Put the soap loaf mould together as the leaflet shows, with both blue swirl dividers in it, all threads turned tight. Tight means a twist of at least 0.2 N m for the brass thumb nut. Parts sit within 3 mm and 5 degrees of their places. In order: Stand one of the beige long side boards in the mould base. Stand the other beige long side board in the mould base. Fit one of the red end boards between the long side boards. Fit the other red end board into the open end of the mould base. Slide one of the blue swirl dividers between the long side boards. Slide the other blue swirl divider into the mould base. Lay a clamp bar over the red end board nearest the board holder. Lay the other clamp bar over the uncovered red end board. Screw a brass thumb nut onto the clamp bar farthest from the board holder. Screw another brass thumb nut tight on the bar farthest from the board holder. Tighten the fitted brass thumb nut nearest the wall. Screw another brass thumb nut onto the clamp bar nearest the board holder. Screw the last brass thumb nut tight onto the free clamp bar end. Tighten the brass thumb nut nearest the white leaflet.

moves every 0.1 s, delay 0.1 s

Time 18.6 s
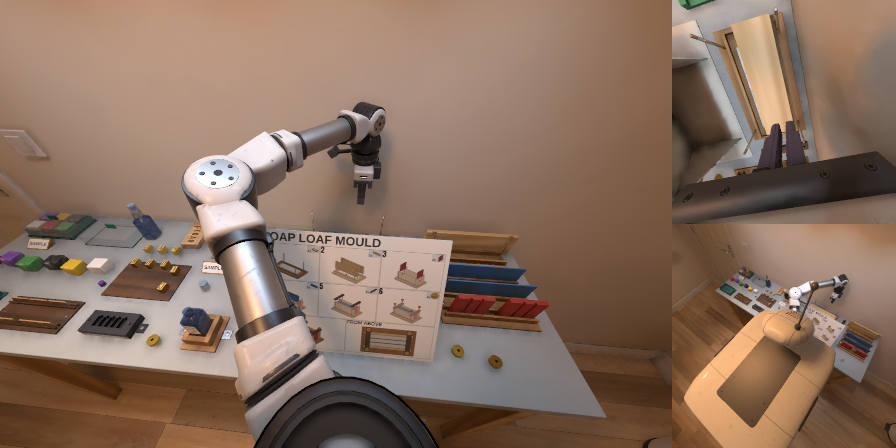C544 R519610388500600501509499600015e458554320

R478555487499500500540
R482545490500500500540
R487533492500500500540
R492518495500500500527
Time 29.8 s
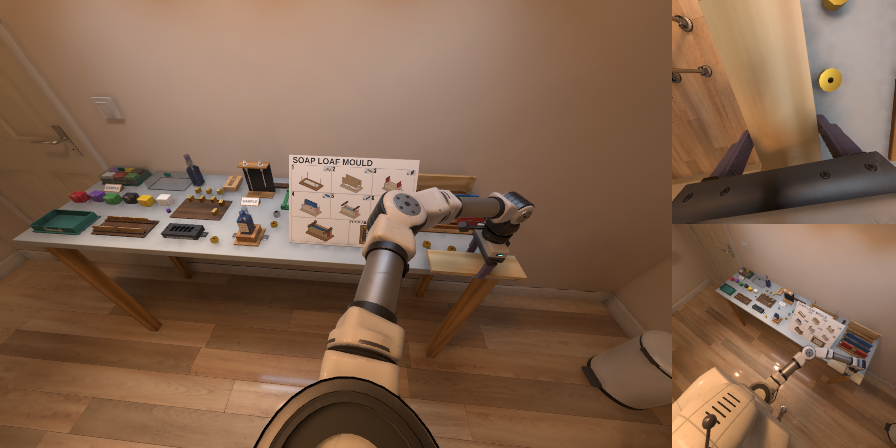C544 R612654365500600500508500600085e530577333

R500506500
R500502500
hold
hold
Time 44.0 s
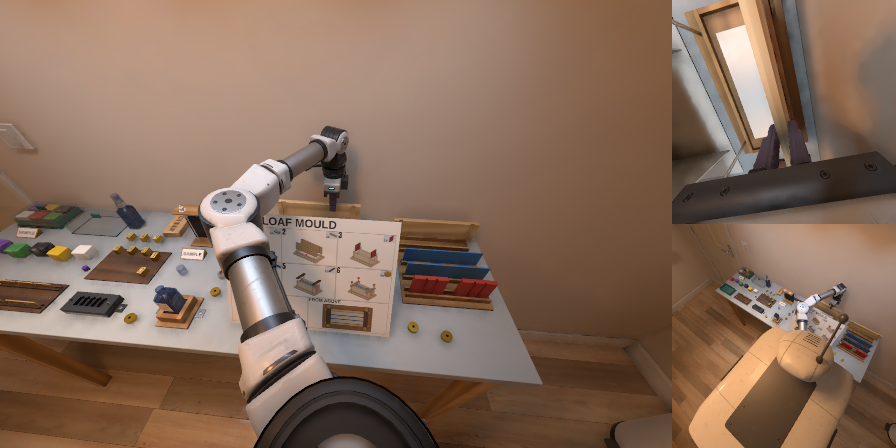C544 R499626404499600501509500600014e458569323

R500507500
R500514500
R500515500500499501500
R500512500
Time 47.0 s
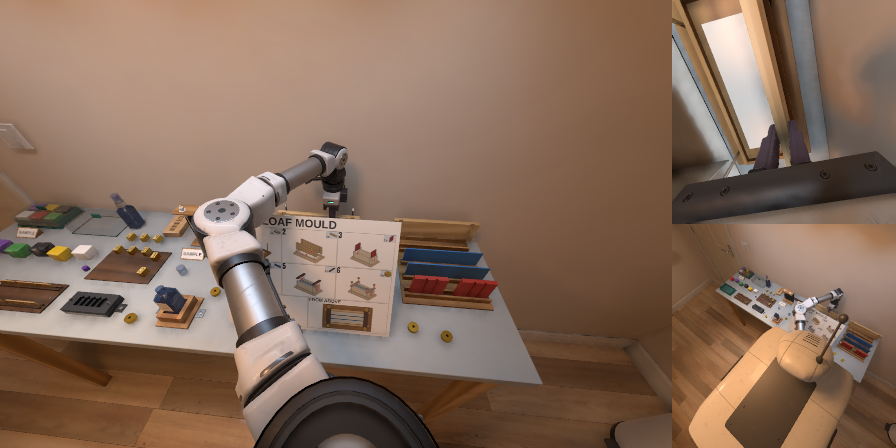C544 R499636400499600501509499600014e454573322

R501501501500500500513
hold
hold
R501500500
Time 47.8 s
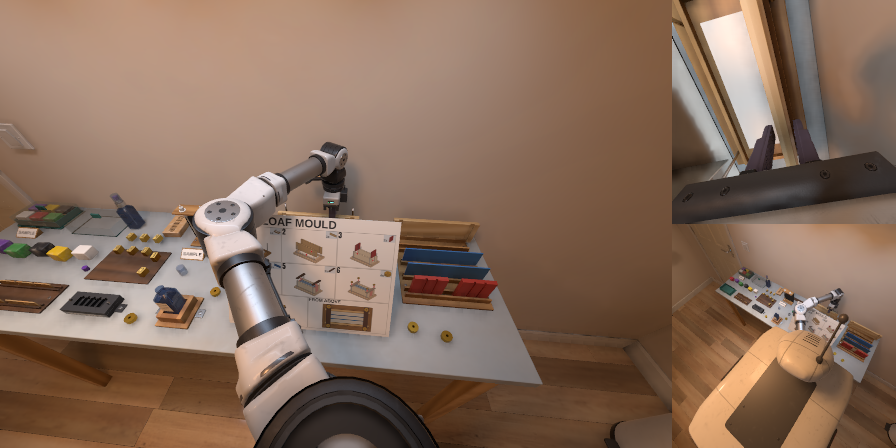C544 R499636400499600500509500600027e454573322

hold
hold
R500501500
hold
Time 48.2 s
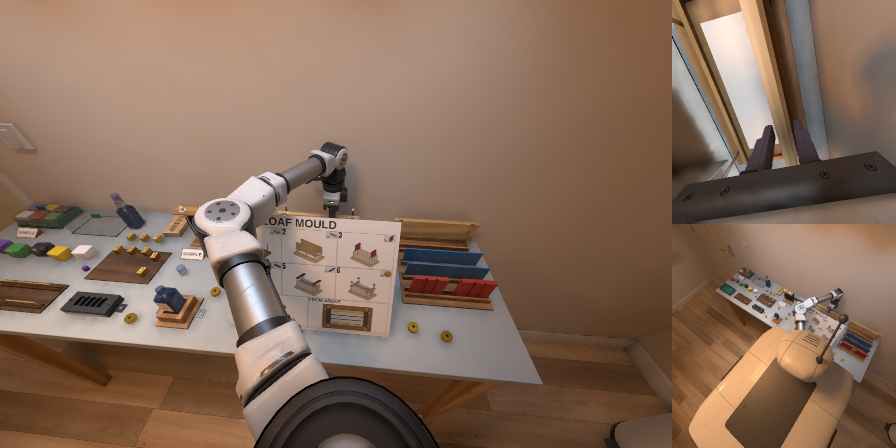C544 R499636400499600500509500600027e454573322

hold
hold
hold
R500487499500500500510
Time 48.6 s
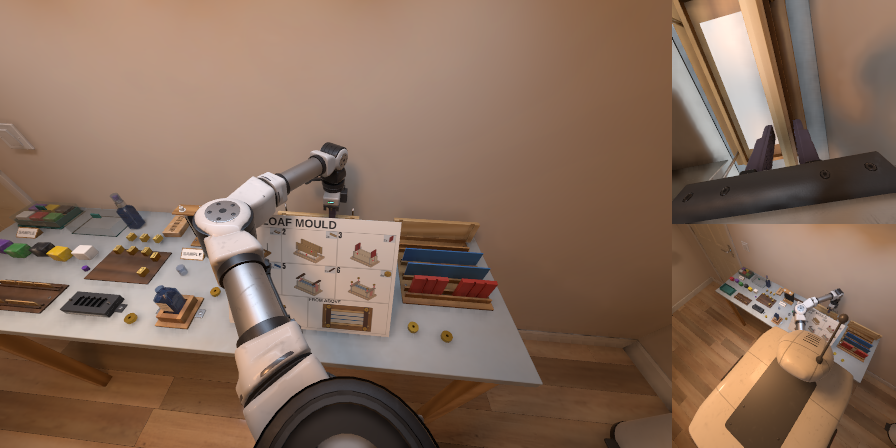C544 R499636400499600501509500600027e454573322

R501474499500498500500
R505467497500488500500
R511469493500476501500
R522477487501467500500
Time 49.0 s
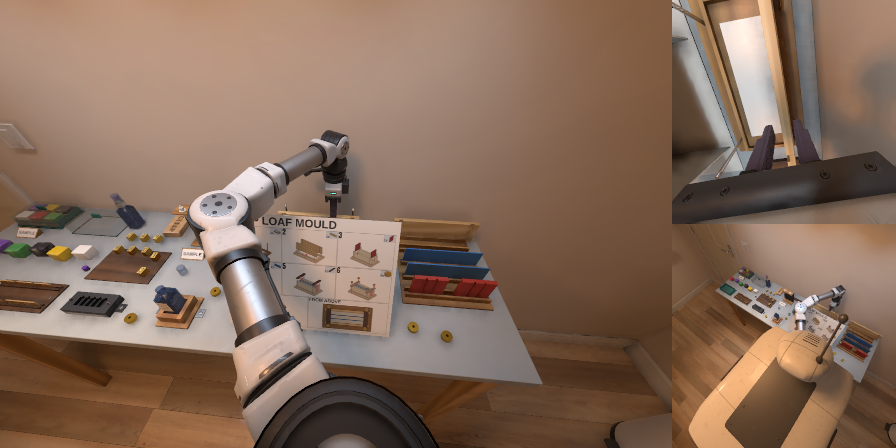C544 R500626399499600500498500600033e455569321

R532485482501462500500
R538490480501457500500
R540493481500455500500
R540495483500454500500
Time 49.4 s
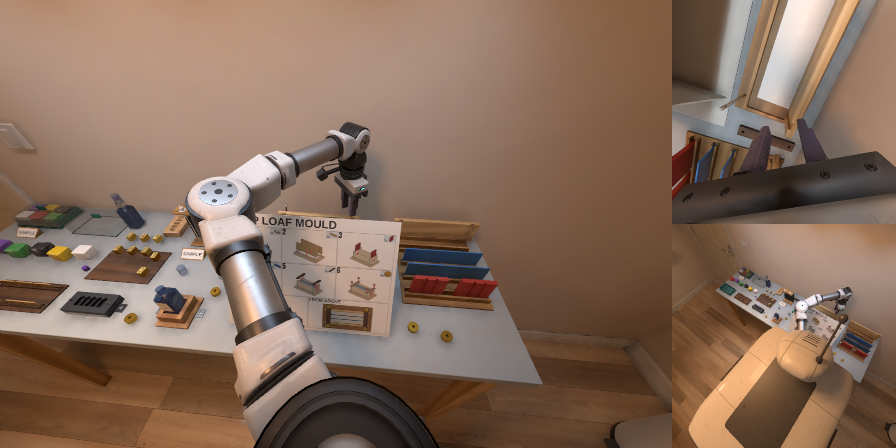C544 R512620393499600501452499588037e457562321

R540496486501453500500
R541496490501453500500
R541498493501453500500
R541499496500453500500
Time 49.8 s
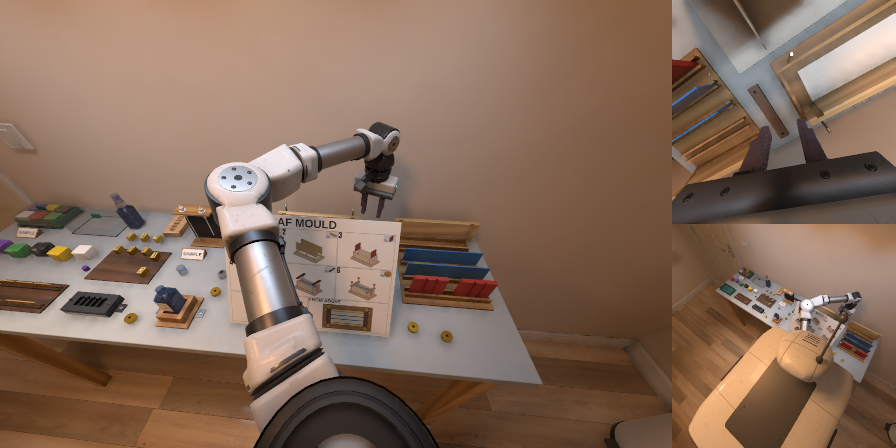C544 R529619387499600500408499539037e464558324

R541500499501453499500
R541501503501453500500
R541501506501454500500
R542501510501454500500
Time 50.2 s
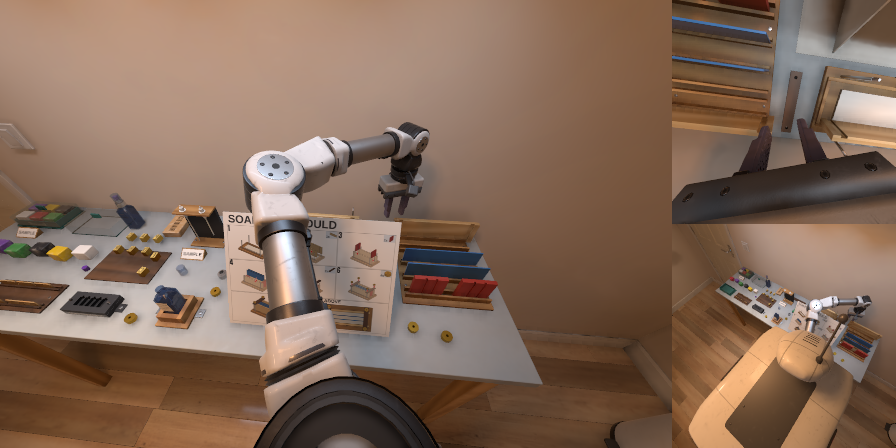C544 R548619387499600500407499464037e477555329

R542501512501454500500
R543502514501454500500
R541504516501456500500
R534510515501462500500
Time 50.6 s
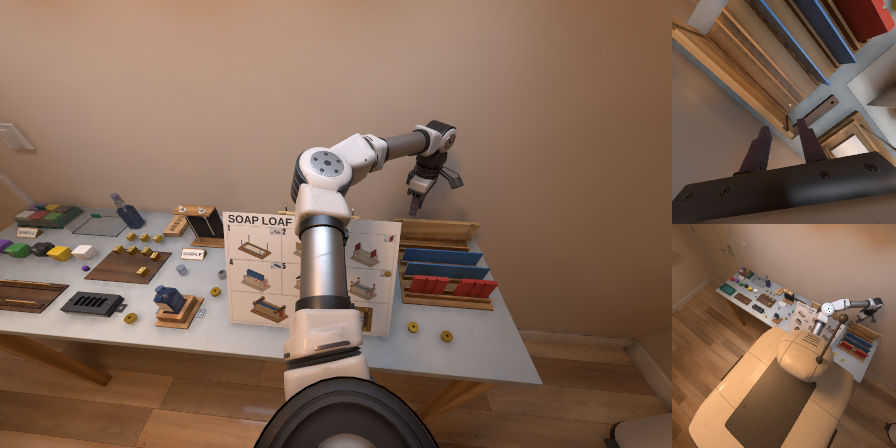C544 R566619392500600500448500415037e495556333

R525516512501468500500
R514522507501477500500
R506523503501484499500
R501516501500492499500
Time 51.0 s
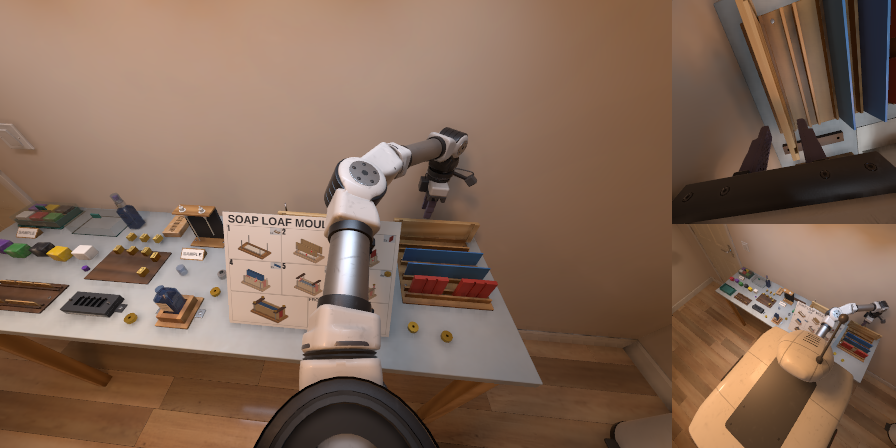C544 R575626396500600500487500401037e509561334

hold
R500500500500500500500
hold
R500501500
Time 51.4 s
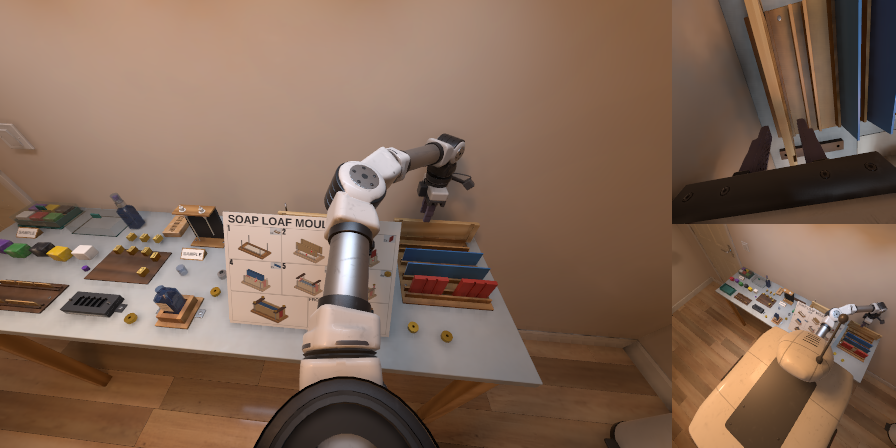C544 R575629396500600500492500400037e509563335

R499511501
R499522501
R499526500
R500523500
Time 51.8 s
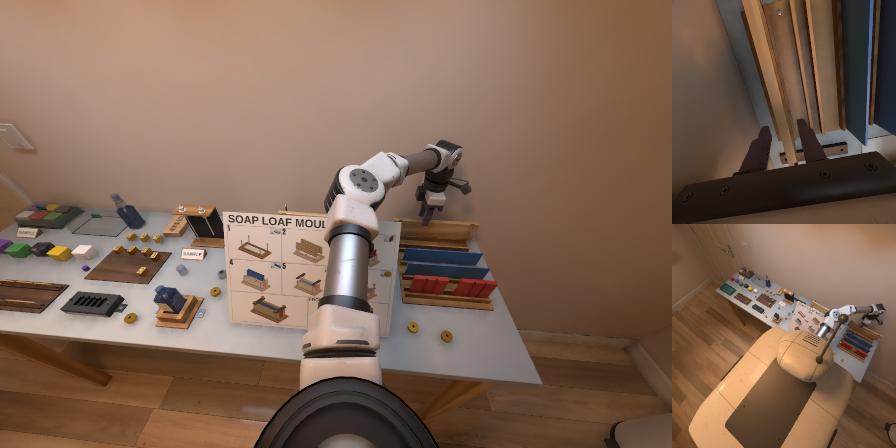C544 R575635397500600500492500400037e509565335

R500513500
R500505500
hold
R500500500500500500464
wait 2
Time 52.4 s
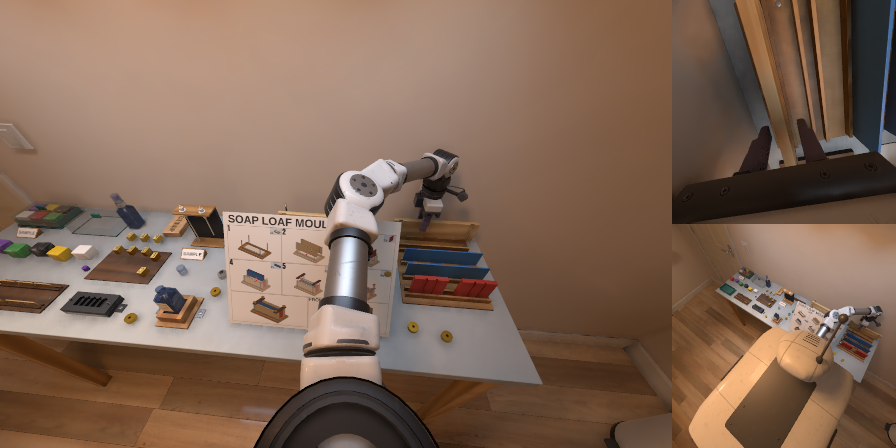C544 R575640397500600500492500400037e509568336

hold
hold
hold
hold
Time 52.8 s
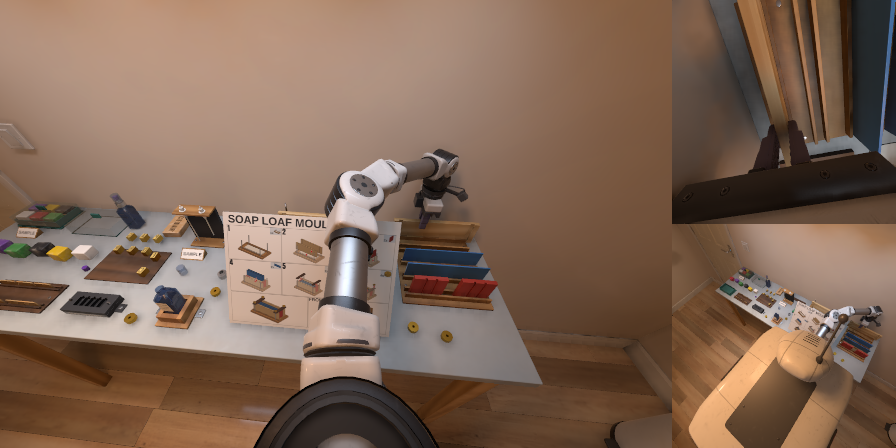C544 R575640397500600500492500400014e509568336

hold
R500486500500501500500
R499471499500504500500
R496454492500516500500
R492445485500530499500
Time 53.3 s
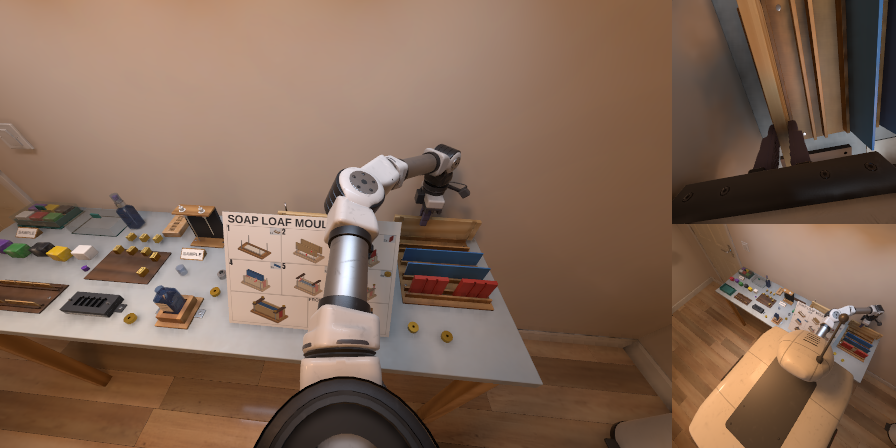C544 R575635397500600500490500401014e509565335

R489440482500539499500
R488439481499543500500
R489440481499545500500
R489441481499546500500
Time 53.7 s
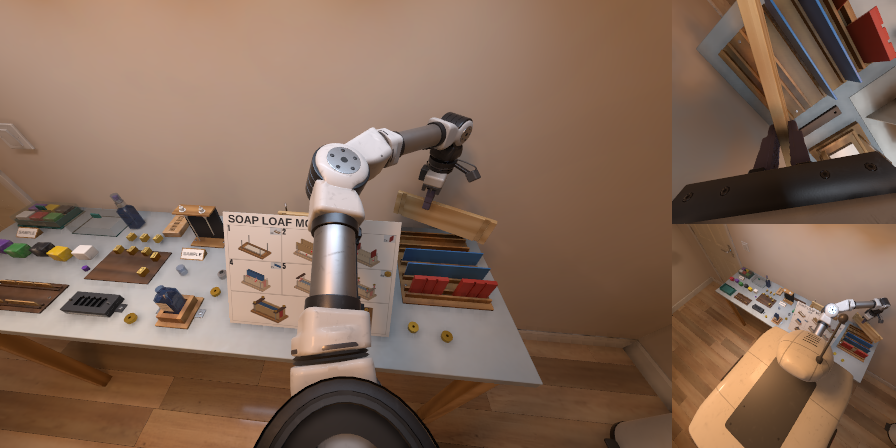C544 R571611390500600501442501419014e500552332

R489442482499546499500
R488444483500546499500
R486446483500546499500
R484448484500545500500
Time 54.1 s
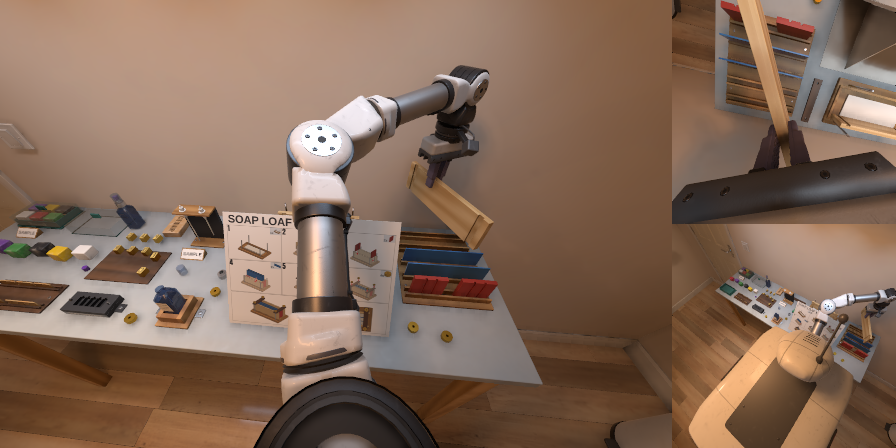C544 R566587382501600501404501472014e494543328

R480456489499541500500
R474467494499537500500
R463479501499538500500
R452488505500541500500
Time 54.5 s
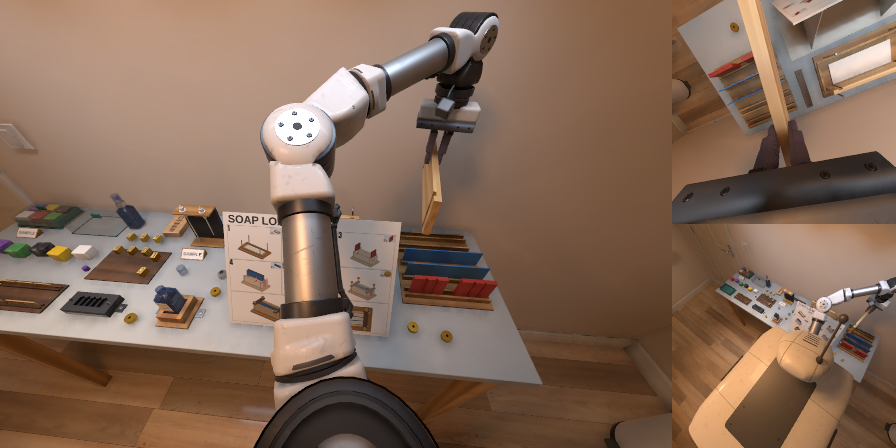C544 R557569377501600501405500532014e488537324

R446501507499543500500
R446513507499544500500
R448528505499545500500
R451538501500545500500
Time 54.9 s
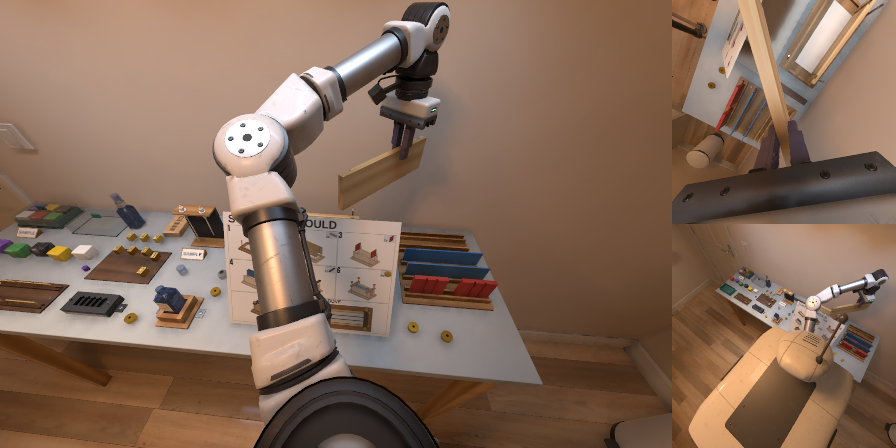C544 R536568380501600501441500581014e473541322

R455546498500543500500
R458549496500539501500e460523485
R459551495499526501500e463518482
R459550494499512501500
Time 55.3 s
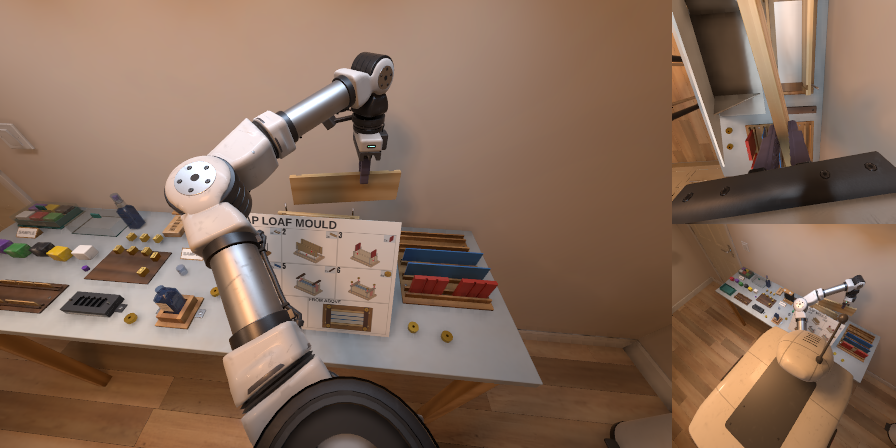C544 R519584380501600501492499600014e455553317

R460551495499504500500
R462551495
R471551496
R481548497
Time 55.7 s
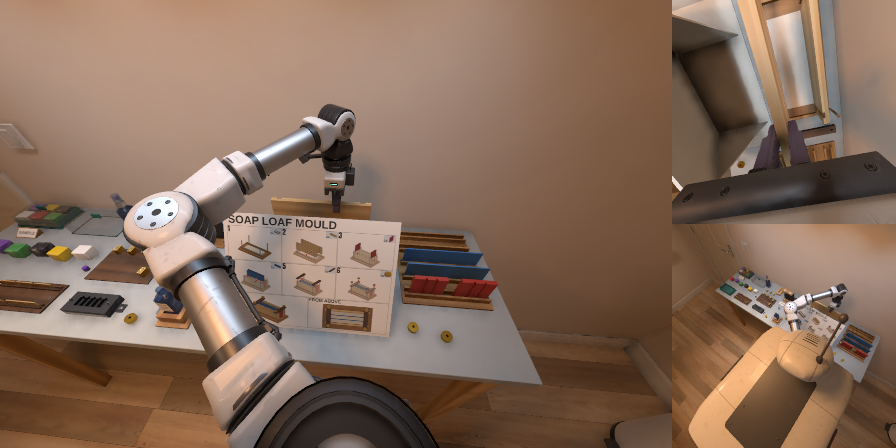C544 R500609377501600500511500599014e441563309

R492540499
R497529500
R500515500
hold
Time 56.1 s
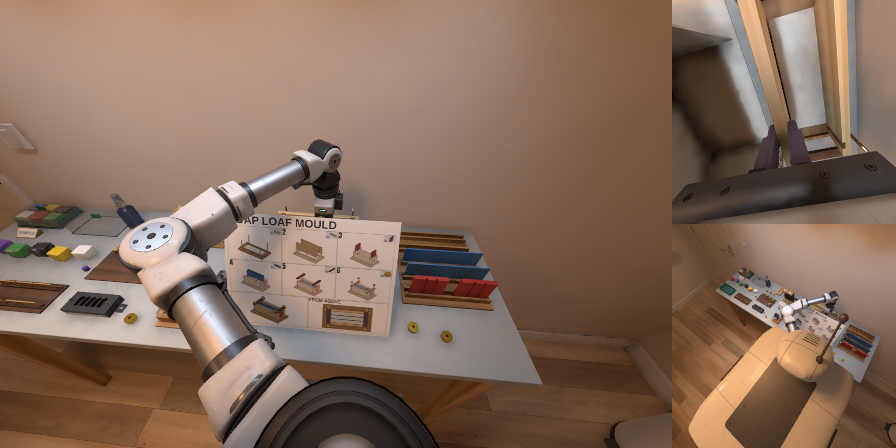C544 R495626377501600500510500599014e437572307

hold
R500499500
R500501500501500501500
R500508500501500502500
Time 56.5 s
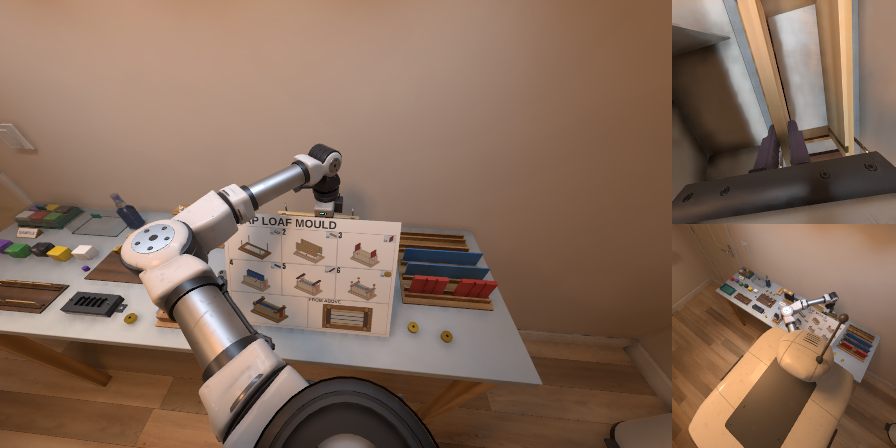C544 R495627377501600500510499599014e437572307

R500515499500500502500
R500516499500500502500
R500513500
R500509500
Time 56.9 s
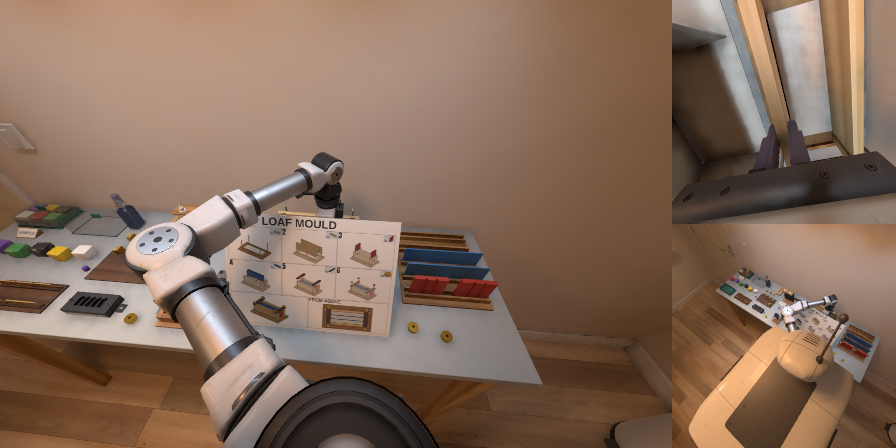C544 R495633376499600501510499599014e437574307

R500508500
R500508500
R500507500
R500504500
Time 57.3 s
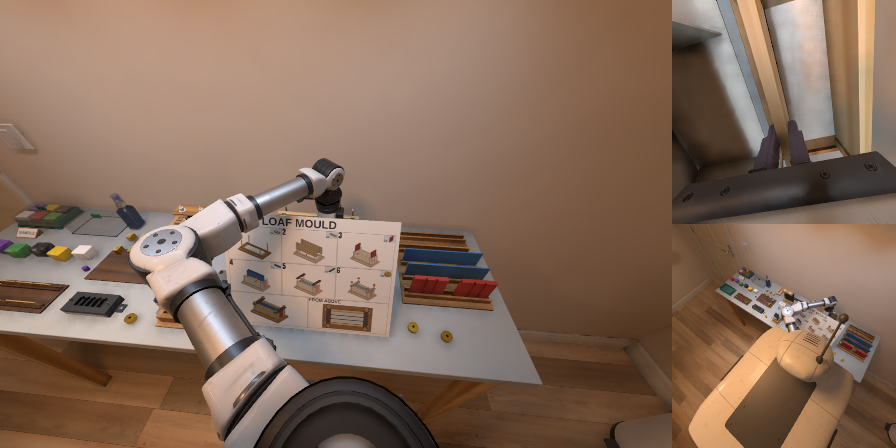C544 R495637377498600501510499599014e437576307

hold
hold
R500503500500500499514
hold
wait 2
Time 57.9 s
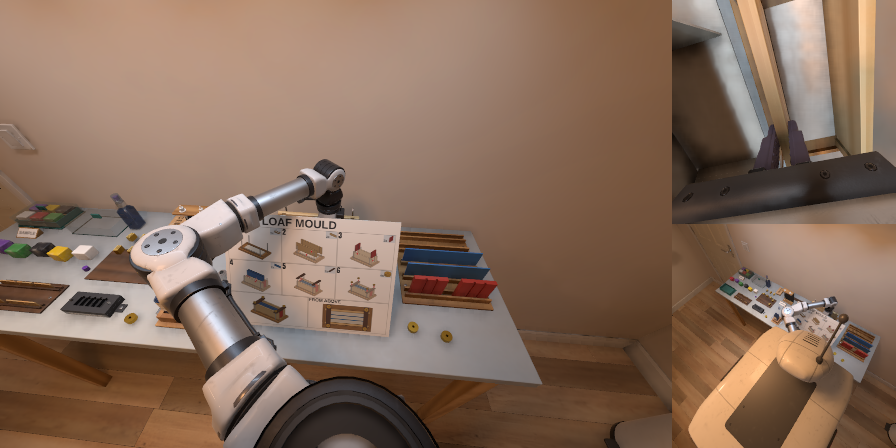C544 R495637377498600502510499599014e437576308

hold
hold
hold
hold
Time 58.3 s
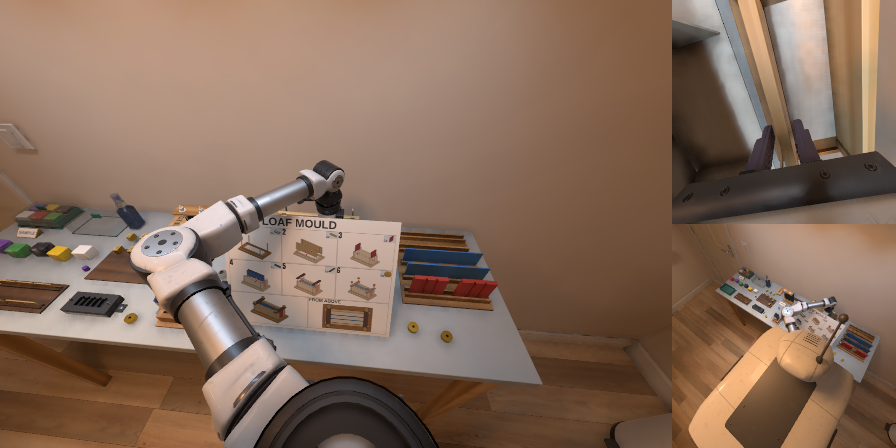C544 R495637377498600501510499599028e437576308

R500487500500500500507
R501474500
R506468499
R513470496
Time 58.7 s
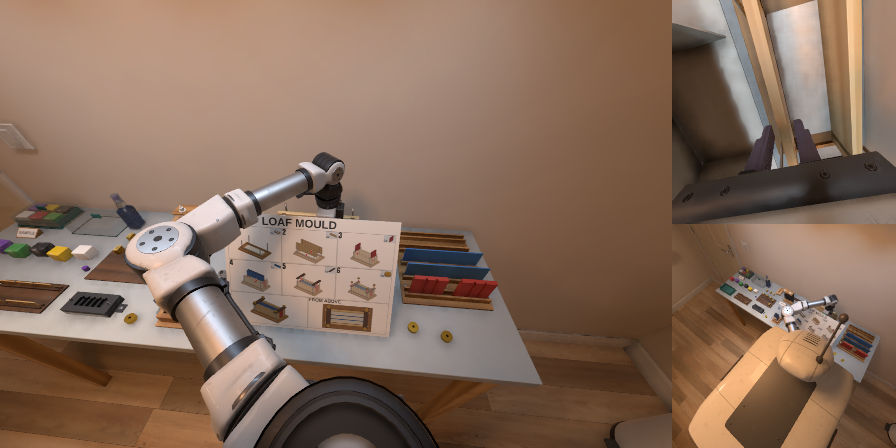C544 R496631377498600501510499599035e437574307

R528475493
R541481489499499500500
R553483486
R558481485
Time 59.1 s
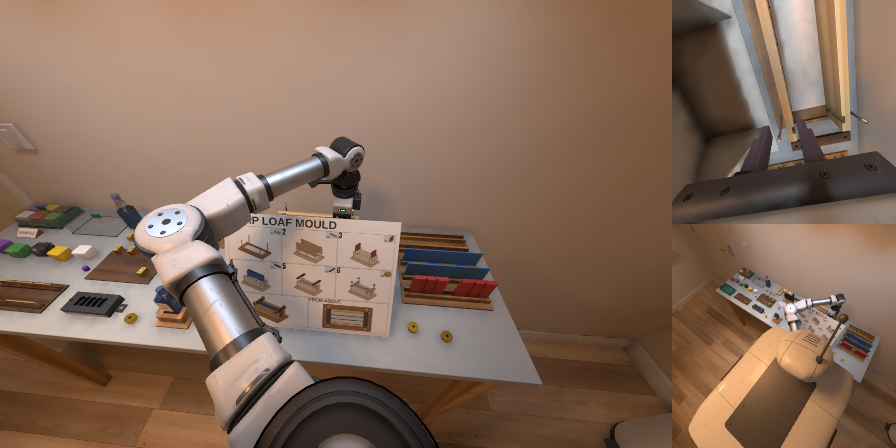C544 R509621373498600501510499600035e442568311

R560478484
R559479484
R555482484500499499500
R550487482e530495516
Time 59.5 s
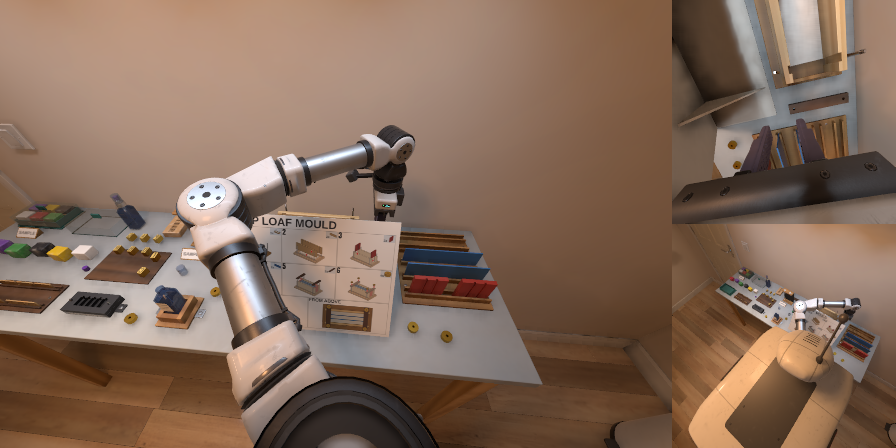C544 R531613367498600501510500600035e455562320

R544497477
R540508471
R538517464
R538524459
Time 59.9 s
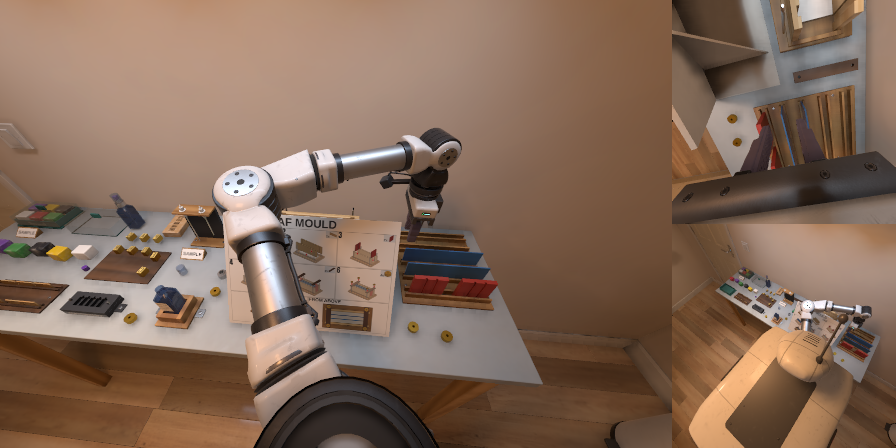C544 R550611358499600500509500600035e466560326

R535528461
R529530468
R517529480
R507526491
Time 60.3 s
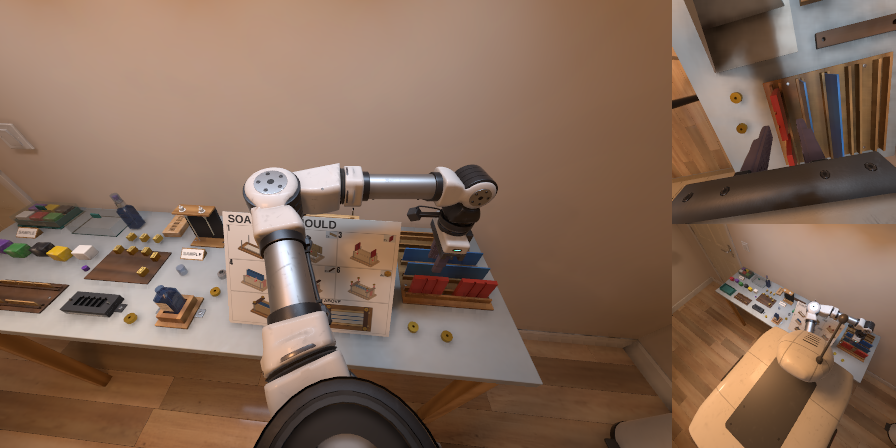C544 R565624341499600500509500600035e475563330

R502516498500499499500
hold
hold
hold
R498510500
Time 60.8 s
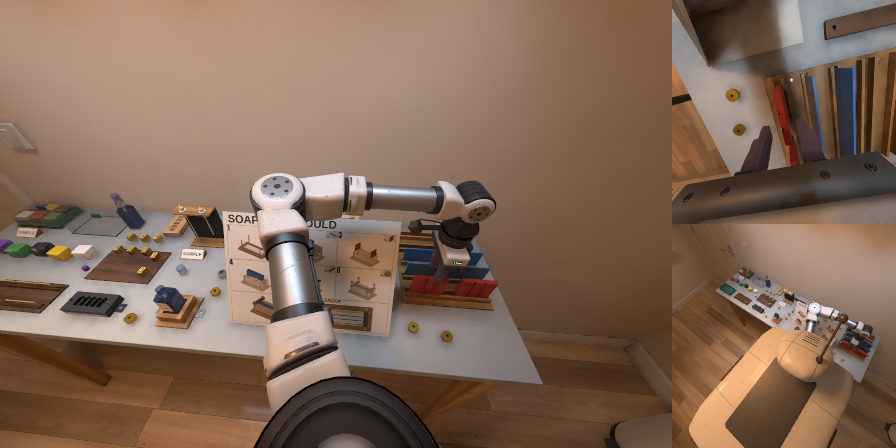C544 R566629340500600500508500600035e476567332

R497521500
R497525500
R499521500
R500513500
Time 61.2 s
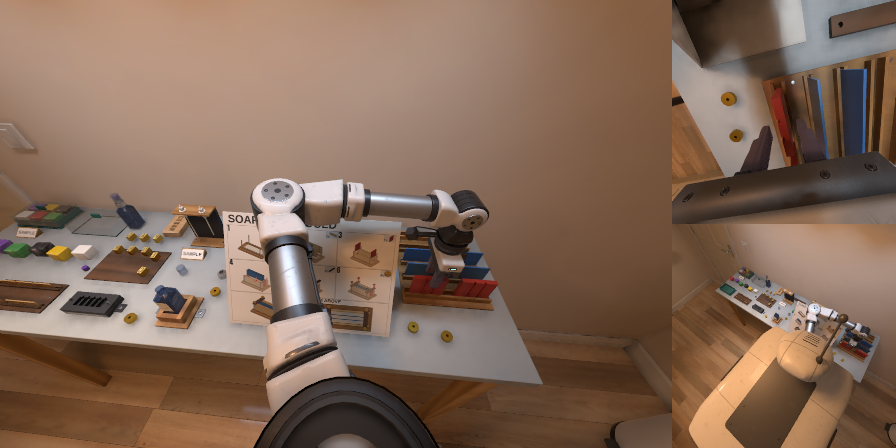C544 R566635340500600500508500600035e476570332

hold
hold
R500499500500500500466
hold
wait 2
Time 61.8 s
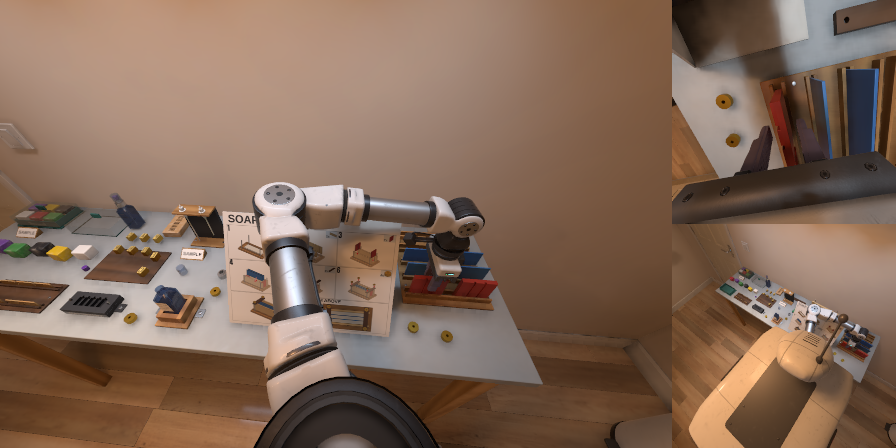C544 R566639340500600500508500600035e476571332

hold
hold
hold
hold
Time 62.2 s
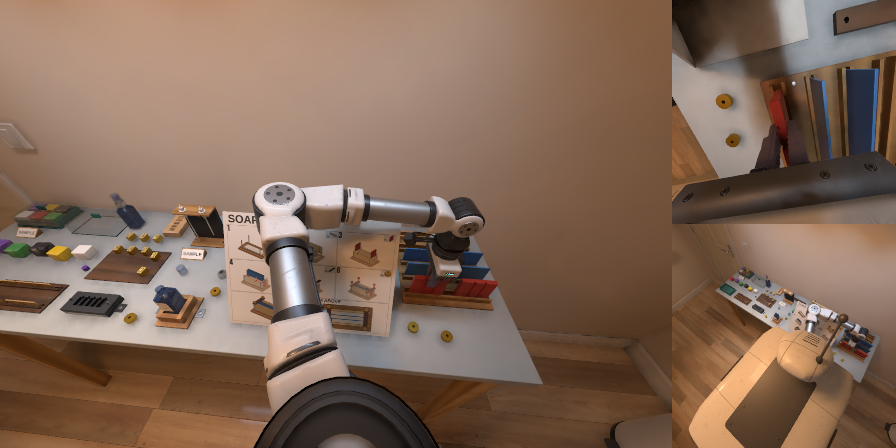C544 R566639340500600500508500600011e476571332

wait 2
R500488500
R498474502
R491462508
R483456515500499500500
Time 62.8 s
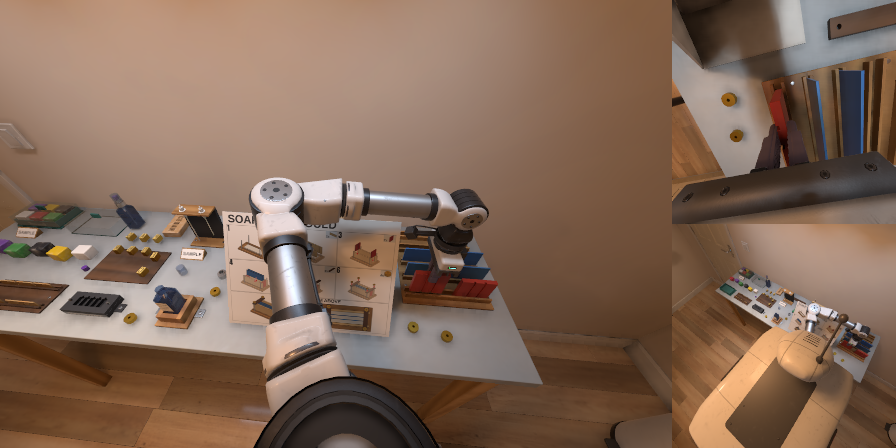C544 R565632340500600500508500600011e475569331

R476452521500494500500
R471452525500489500500
R468454527500484500500
R465457528500481500500
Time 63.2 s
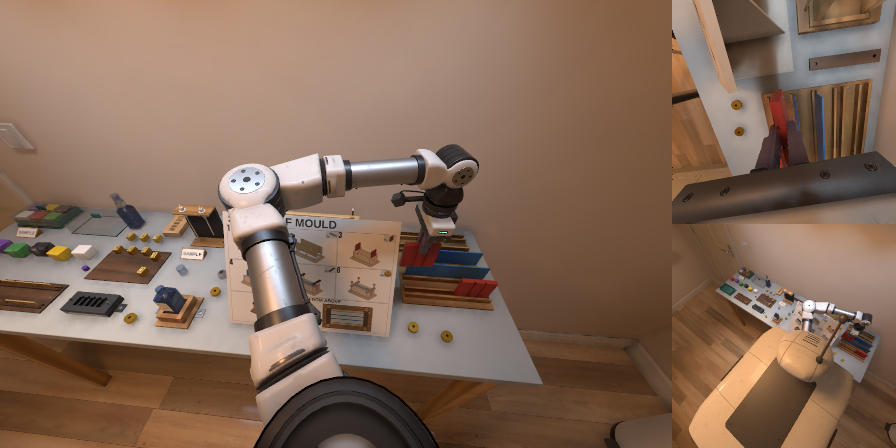C544 R554613349500600500497500600011e468560327

R460462529500479500500e478486485
R455469529500478500500
R449482529500477500500
R445492528500477500500
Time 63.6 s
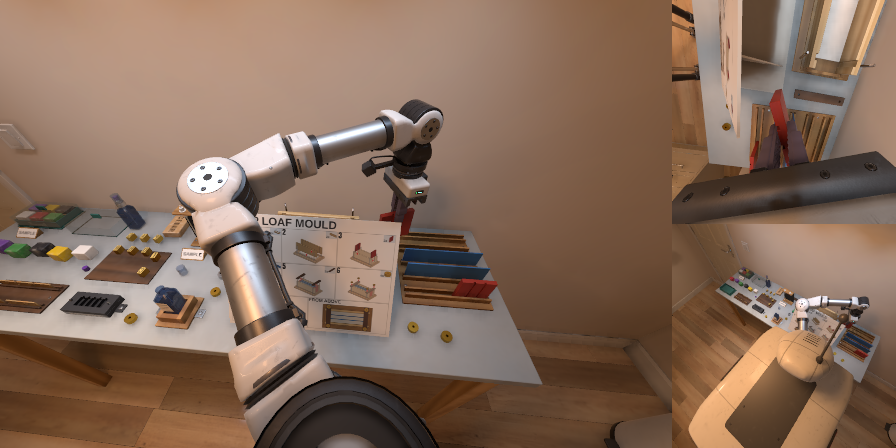C544 R537598361501600500467500594011e459554320

R443499526500476500500
R442502525500475501500
R442505523500475501500
R442506522501476500500
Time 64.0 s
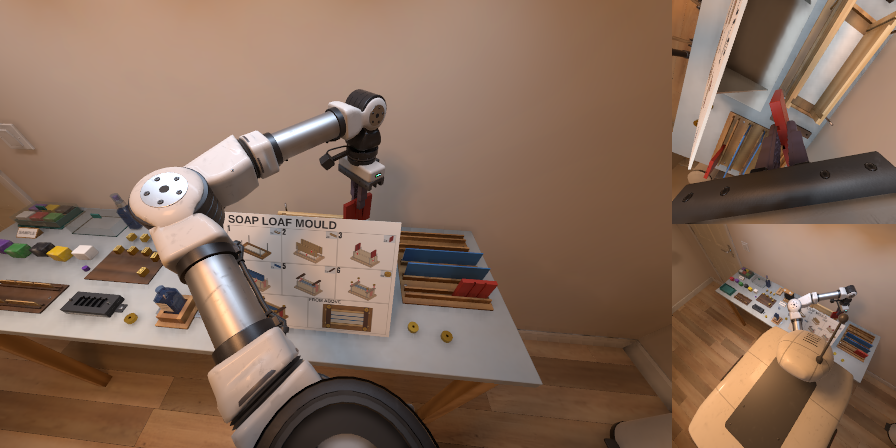C544 R513598372500600500436500577011e448553312

R441507521501476500500
R441507520500476500500
R441506520500477500500
R441505521500478501500
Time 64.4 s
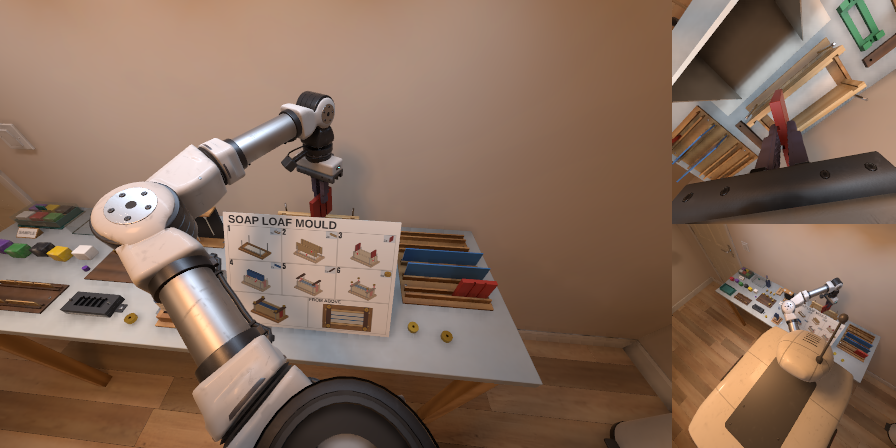C544 R488601381501600500414501550011e440555306

R441504521500479501500
R443504520501480500500
R452509517501482500500
R463515513500486501500
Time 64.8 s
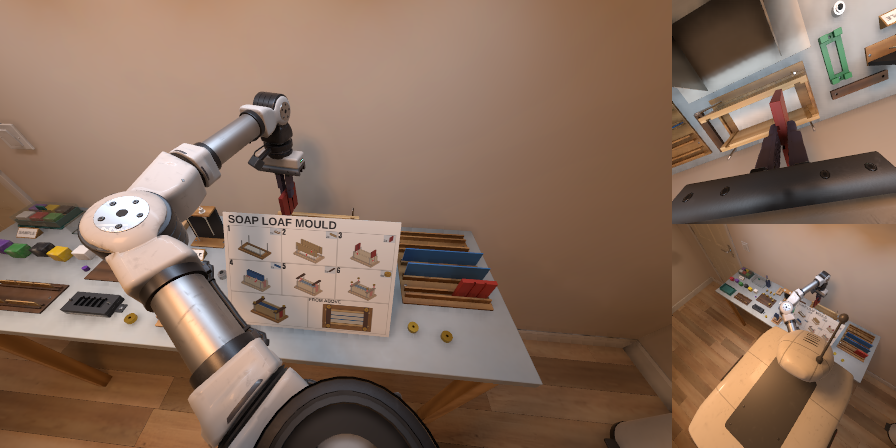C544 R467602388501600501403501525011e438556303

R479521508500491501500
R492523503500494500500
R498515500
R500505500501499500500
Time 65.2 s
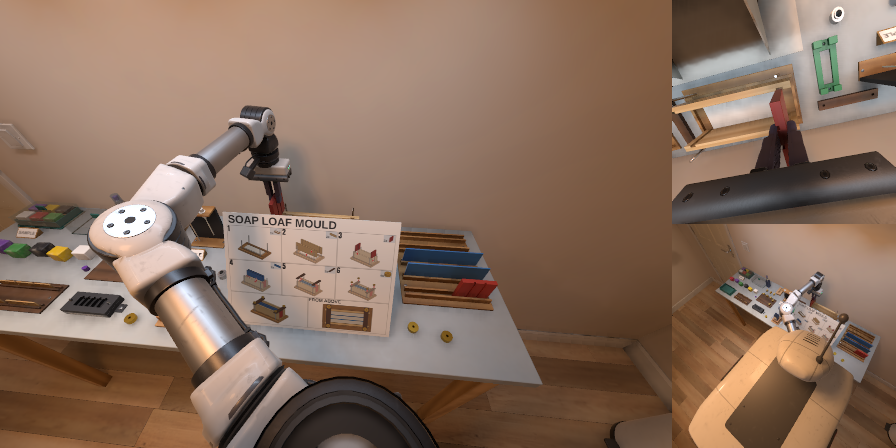C544 R456611392501600500400501509011e437560304

hold
hold
R500505501
R501510502499500501500
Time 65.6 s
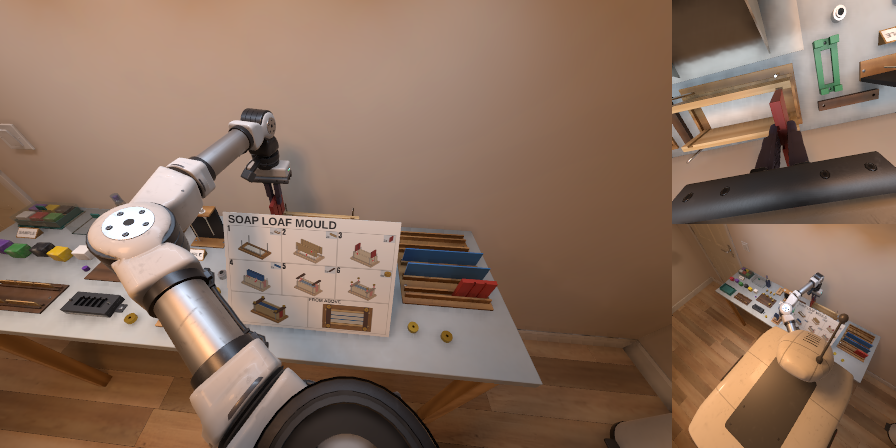C544 R456611392501600502400501509011e436561303

R501511501
R501508500
R500507500
R500506500
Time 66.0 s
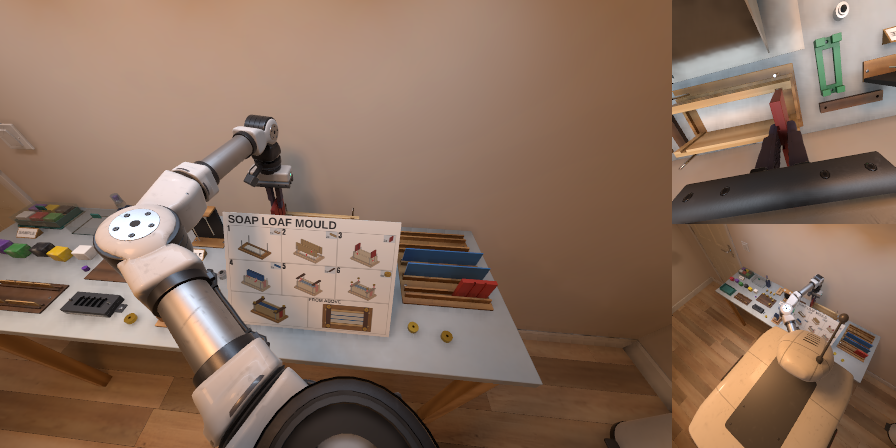C544 R456616393500600501400500509011e436563304

R500504500
hold
R500500500
hold
R500502500
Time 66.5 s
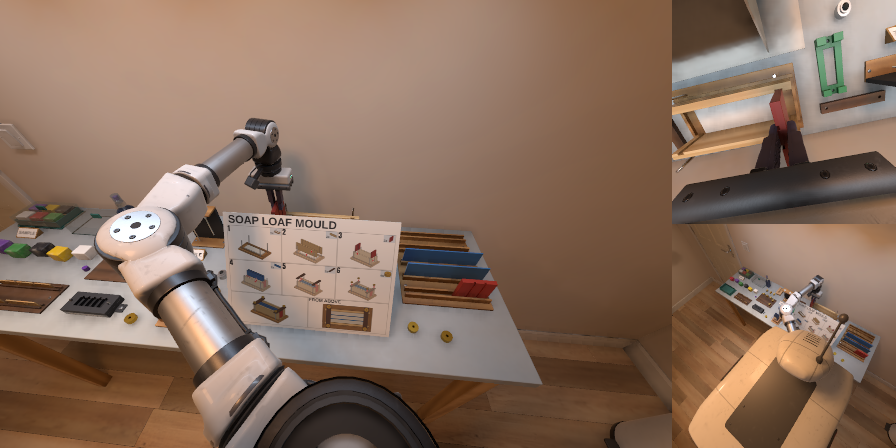C544 R456617393500600501400500509011e436564304

R500511500
R500521500
R500528501
R500530501
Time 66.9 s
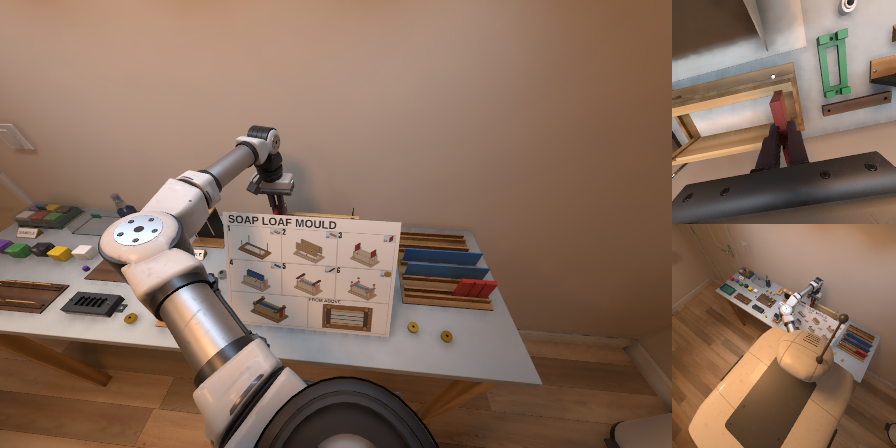C544 R456623393500600501400500509011e436566304

R500528500
R500524500
R500519500
R501514500
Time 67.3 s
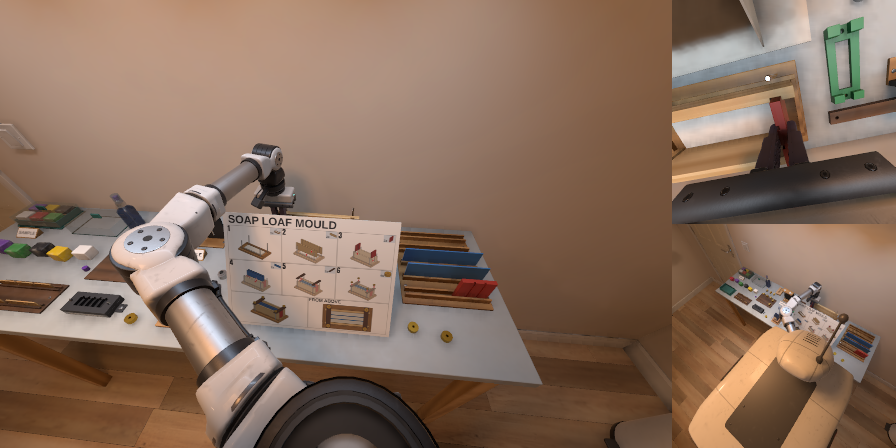C544 R456634393500600501400500509011e435571305

R500507500
R500503500
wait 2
R500501500500500500514
hold
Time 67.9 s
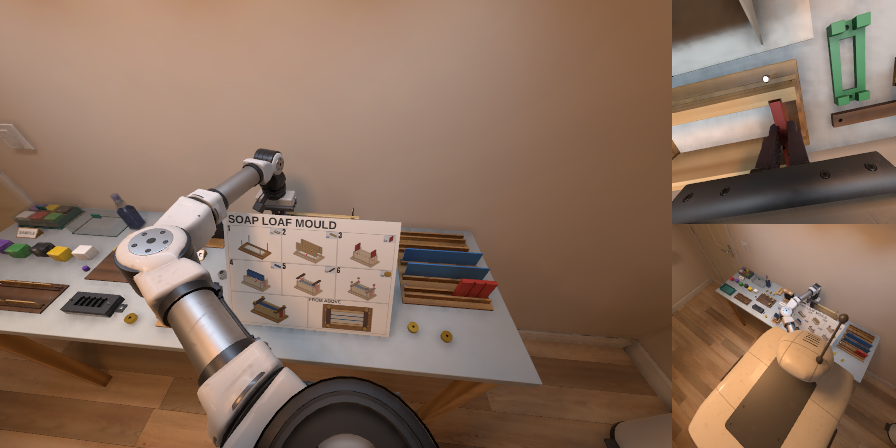C544 R456637393500600500400500509011e435573305

hold
hold
hold
hold
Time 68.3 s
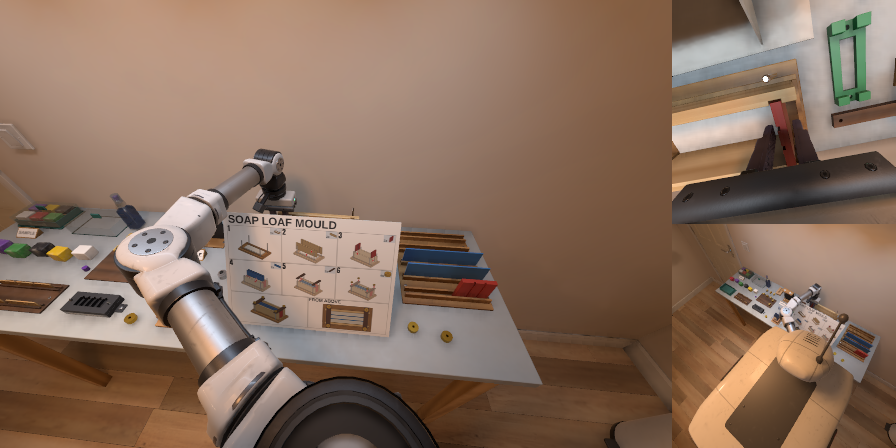C544 R456637393500600500400500509025e435573305

hold
hold
hold
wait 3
R500487500500500500509
